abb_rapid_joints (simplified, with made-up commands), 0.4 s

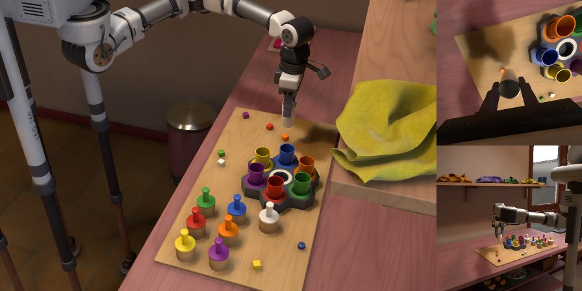R joints -69 97 90 100 83 89 149, 730 164 142, 0 0 -100, 0 -100 0, 40. Torso joints 663. Base. Camera 895 -938 888, -25 74 -62, 95 32 0
MoveAbsJ [-68.6,97.0,89.8,99.9,83.3,89.0,148.7], v10, fine, tool0;
g_MoveTo 39.6;
Set_torso [662.7];
Set_base [0.0,0.0,0.0];

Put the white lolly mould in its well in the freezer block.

MoveAbsJ [-58.7,99.1,87.2,101.2,80.6,90.9,137.2], v300, fine, tool0;
g_MoveTo 36.9;
Set_base [-0.1,0.0,0.0];
